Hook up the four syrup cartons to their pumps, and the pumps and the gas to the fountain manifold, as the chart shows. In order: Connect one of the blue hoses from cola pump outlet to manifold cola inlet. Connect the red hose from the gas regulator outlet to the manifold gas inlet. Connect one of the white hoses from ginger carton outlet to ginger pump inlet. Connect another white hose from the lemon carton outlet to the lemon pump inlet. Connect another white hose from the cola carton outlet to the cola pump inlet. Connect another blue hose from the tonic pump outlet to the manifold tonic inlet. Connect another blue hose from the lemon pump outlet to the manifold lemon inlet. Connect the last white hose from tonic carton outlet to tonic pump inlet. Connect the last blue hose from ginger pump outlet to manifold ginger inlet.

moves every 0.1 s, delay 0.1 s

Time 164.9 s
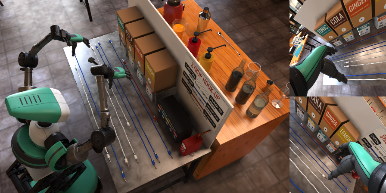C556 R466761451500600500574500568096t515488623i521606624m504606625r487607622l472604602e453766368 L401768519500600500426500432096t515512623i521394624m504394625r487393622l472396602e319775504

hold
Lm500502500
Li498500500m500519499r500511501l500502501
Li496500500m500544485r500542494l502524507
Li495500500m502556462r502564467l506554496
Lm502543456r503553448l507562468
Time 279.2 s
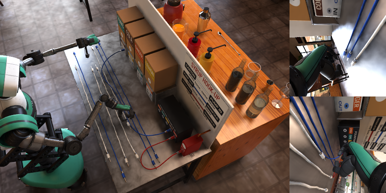C556 R478831426530568433591500541009t518530606i518564608m506543574r490540566l479539560e398819379 L398831605470568567408499460010t518470606i518435607m506457574r490460566l479461560e310804537

hold
hold
hold
R500499501
hold
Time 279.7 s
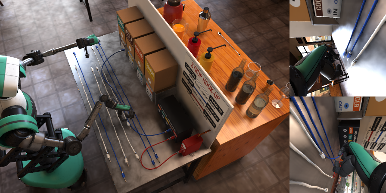C556 R478831426530568433591500541009t518530606i518564608m506543574r490540566l479539560e398819378 L398831605470568567408500460010t518470606i518435607m506457574r490460566l479461560e310804536

hold
hold
R498512500 L497507500499500502500
R497523500501500500500 L495514500497499504500
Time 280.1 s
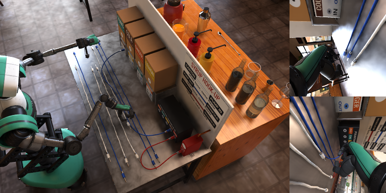C556 R478832426530568433591500541009t518530606i518564608m506543574r490540566l479539560e398819379 L398831605470568567408499460010t518470606i518435607m506457574r490460566l479461560e310804536

R497526500 L494518500497499505500
R498522501500499500500 L495516500498499505500
R498519500500499500500 L495515500498499505500
R498515499 L496513500498499504500
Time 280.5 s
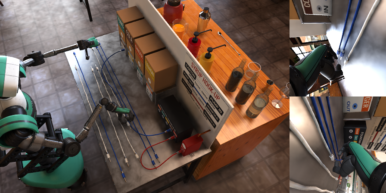C556 R477842426530568434591500542009t518530606i518564608m506543574r490540566l479539560e395822378 L396839604464568564409491459010t518470606i518435607m506457574r490460566l479461560e311806536

R495509497 L497512500499500503500
R492504496 L498510500499500502500
R491501496499500501500 L498509500
R492501497499500503500 L499508500
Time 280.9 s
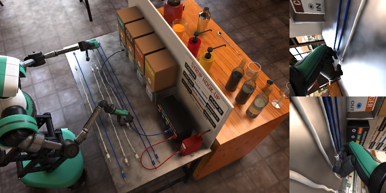C556 R475846425531568434591500542009t518530606i518565608m506543574r490540566l479539560e393824376 L395843605461568563410487459009t518470606i518436607m506457574r490460566l479461560e313806535

R496503499498500506500 L499511500i500500501
R500504501496500508500 L499514500
R501506502496500507500 L499517500
R501508502497500505500 L498519500
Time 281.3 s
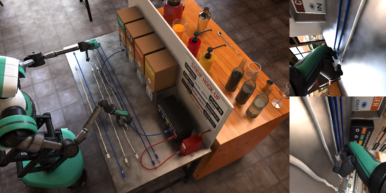C556 R473847424526568432590508542009t518530606i518565608m506543574r490540566l479539560e393823377 L395844605463568563410489458009t518470606i518436607m506457574r490460566l479461560e313807535

R501508501498500504500 L498519499i500499502
hold
Ri500499500 Li500499503
hold
L499518500
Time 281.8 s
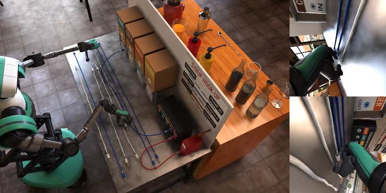C556 R473847424523568430590512542009t518530606i517565607m506543574r490540566l479539560e394823378 L395844605464568563410491458009t518470606i518436607m506457574r490460566l479461560e312807534

Ri500499501 L499514500i500498503
R501506502t500497500i500502501 L499510500t499503500i499495502
Rt499491500i499509501 L499509500t499509502i499488502
R500506501t498486502i498517501 Lt498512502i498480501
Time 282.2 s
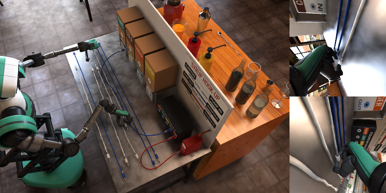C556 R473847424523568430590512542010t518529606i518565607m506543574r490540566l479539560e394823378 L395844604463568563410490458010t518471606i517436608m506457574r490460566l479461560e312807535

Rt498489502i497520501 Lt498511502i497479501
Rt499494501i498518501 Lt499507500i498480501
Ri498513500 Li499486500
hold
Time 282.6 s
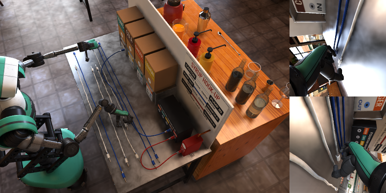C556 R472847424523568430590512542030t516516608i516579607m506543574r490540566l479539560e394823378 L394844604463568563410489458031t516484608i515419608m506457574r490460566l479461560e312807535

Ri499506501 Li500495501
R502505501i499504502 L501508501i500496502
R502500501i499502502 L502502501i500498502
R502494500t500502499i500495502 L502496501t500498499i501506501
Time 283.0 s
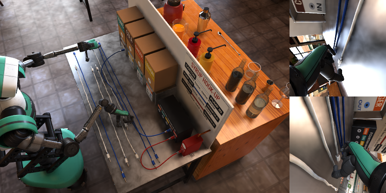C556 R472847424523568430590512542033t516516608i515584607m506543574r490540566l479539560e394823378 L394844604463568563410489459034t516485608i515415607m506457574r490460566l479461560e312807535

R502492500t501507499i502486500e505495499 L501491501t501492499i502515500
R501491500t501511499i502483500 L500487501t501489499i502517499
R499492499t502511499i502488499 L499488500t501489499i501512499
R499495499t501508499 L499492499t501492500i501506499
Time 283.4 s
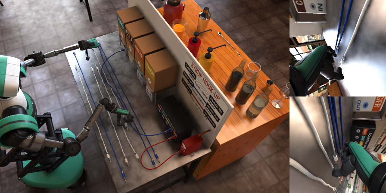C556 R473844425522568430590514542022t516521607i516573608m506543574r490540566l479539560e396822378 L395841605461568562410487459022t517479607i516427609m506457574r490460566l479461560e312806535

R500496500t500501500i500499499 L500495500t500497500i500503500
R500496500t499498499i501494497m500500499r500500499l500500499 L500496500t500503499i501505498m500500499r500500499l500500499
R500497500t499495500i500498500m500501500r500501500l501500500 L500496500t499505500i500502500m499500500l501500500
Rt500502500i500498501m500501500r500500501 L500496500t500499500i500502500l501500500
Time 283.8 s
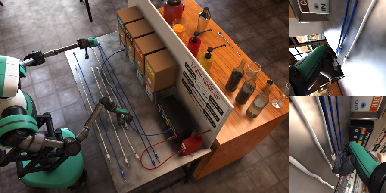C556 R473842424522568430590514542013t517527606i517567607m506543574r490540566l478539560e396821378 L394838605461568562410486459012t517472606i517433608m506457574r490460566l479461559e312805536

Rt501502499i500499500m500500501r500500501 Lm500500501l500500501
R500500500t502511496i502490495m500500498r500500498l500500498 Lt501496500
Rt501502500i500499500m500499500r500500499l499500500 Lt501493497i501508497m500500499r500500499l500500499
Rt500504499i500496499m500500499r500500499l500500499 Lt500499500i500501500m500499500r500500501l500499500
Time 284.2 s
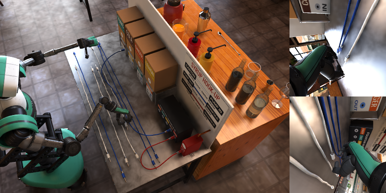C556 R473842424522568430590514542009t517529605i518563606m506544574r490540566l479539559e396821378 L394837605461568562410486459011t517472606i517435608m506457574r490460566l479461560e312805536

R500500500500501500500t500497502i499505503m500500501r500500501l500500501 L500502499t501497499i501504499m500500499r499500500l500500499
R501502500500505500500 L500510499t500502501i499496501m500500501r500500501l500500501
R501505501500509500500m500500501 L500519499500499501500t500502501
R501507501500508500500 L500519500
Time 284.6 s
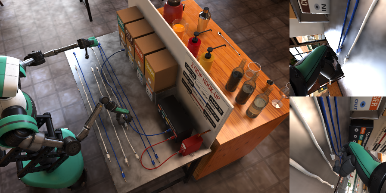C556 R473842424520568429591514539008t518531605i518563607m506544574r490540566l479539559e396821379 L394839604461568562410486459006t518468605i518438607m506457574r490460566l479461559e312805536

R501508501500505500500 L500514500
R500509500 L499510499
R500509500500501500500 L500509499
R500510500 L500510500
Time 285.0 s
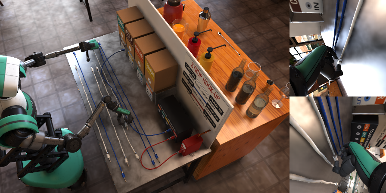C556 R473845425513568428594514531009t518530606i518564608m506543574r490540566l479539560e396820383 L395845604460568562410486458010t517471607i518435607m506457574r490460566l479461560e313807534

R500510500 L500513500i500500501
R500509500 L500513500
hold
Ri500500501
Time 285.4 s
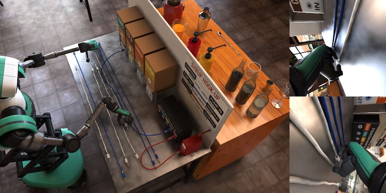C556 R473847425514568428594513530009t518530606i518564607m506543574r490540566l479539560e396820384 L394846604462568563410489458009t517471607i518437608m506457574r490460566l479461560e313808534

Li500498501
hold
Rt499499501i499502502 Li499496503
R500506500500500498500t499496501i499506502 Li499496503
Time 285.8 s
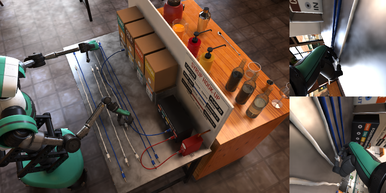C556 R473847425514568428595512530009t518530606i518564607m506543574r490540566l479539560e396820383 L394847604461568563410488458008t517471607i518438606m506457574r490460566l479461560e313808534

R500505500502500493500i499507502 Li499495503
R500503500503499489500i499508502
R500500500502500488500t500498500 Li499494503
R497500499502500491500i499504501
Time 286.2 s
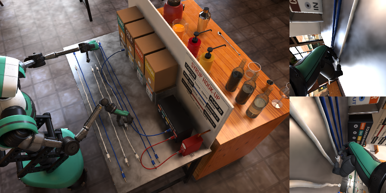C556 R473847425523569431595499531015t516526606i517570608m506543574r490540566l479539560e394823380 L394847604461568562410488458008t517471607i518438607m506457574r490460566l479461560e313808534

R492500498501500495500i500500499 Li499493504
R487501497500500497500i500497499
R485502496
R485502495t501499500 Li499492504
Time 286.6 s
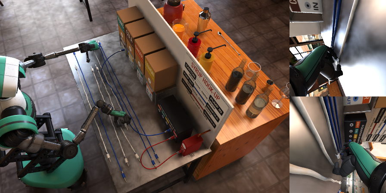C556 R469847423529568433595491531016t516526606i517570608m506543574r490540566l479539560e391826376 L394847604461568562410487458009t517471607i518438607m506457574r490460566l479461560e313808534

R484502496
R485502496t502498501 Li498491504
R487501497t502498501
R492498498
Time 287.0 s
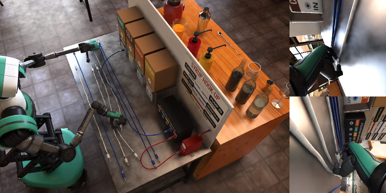C556 R463847421529568433595491531015t516526606i517569608m506543574r490540566l479539560e388828372 L394847604461568562410487458009t517471607i518437607m506457574r490460566l479461560e313808534

R499494501500500501500i500499500 Li498491505
R506489503499500504500t500503500i500498499
R510486505497500508500t500507498i501494497m500500499r500500499l500500499 Li498491505
R509490505497500507500t499503500i500497500m500501500r500500501l501500500
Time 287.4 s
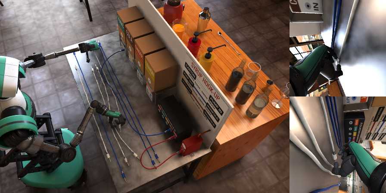C556 R462843421526568432595495531015t518526607i517568608m506543574r490540566l479539560e389828372 L394847604461568563410487458009t517471607i518436608m506457574r490460566l479461560e313808534

R505496503t500502499i501497499m500500499r500500499 Li499491504
Rt501509497i502491497m500500498r500500498l500500498
Rt500499500i500499500m500500501r499500500l500500501
Rt501505498i501493498m500500499r500500499l500500499
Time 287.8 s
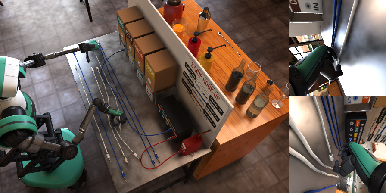C556 R464841421523568431595500531004t518533605i519561605m506544572r490540565l479539558e391826375 L395846604461568563410487458009t517471607i518436608m506457574r490460566l479461560e313808534

Rt500496502i499505503m500500502r500500502l500500501 Li499491504
hold
R502502502t499496502i499505502r500500501
Li499490503
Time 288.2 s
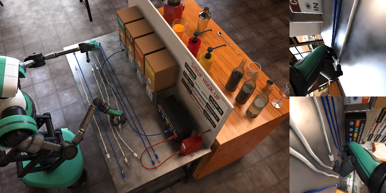C556 R464841421523568431595499531008t518531606i518564608m506543574r490540566l478539559e391826375 L395846604461568563410487458009t517471607i518436608m506457574r490460566l479461560e313808534

hold
R501501502
hold
R502501502500501501500 Li499492504
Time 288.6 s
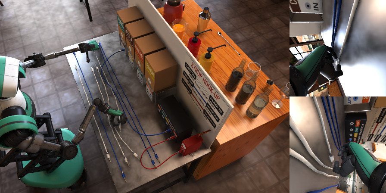C556 R464841422523568431595499531009t517529607i518564608m506543574r490540566l478539559e391826375 L394847604461568563410488458010t517471607i517434608m506457574r490460566l479461560e313808534

R502503502499506505500
R501505502497511509500 Li499493504
R501506502497512509500
R501507502498511508500
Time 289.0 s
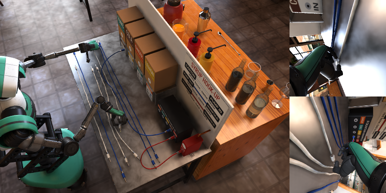C556 R464843422509568427598508520010t517529607i518564608m506543574r490540566l478539559e392824380 L395847604461568563410488458010t517471607i517434608m506457574r490460566l479461560e313808534

R501509501499506505500 Li499493504
R501511501499502502500e501498501
R500513501 Li499494504
R501512502
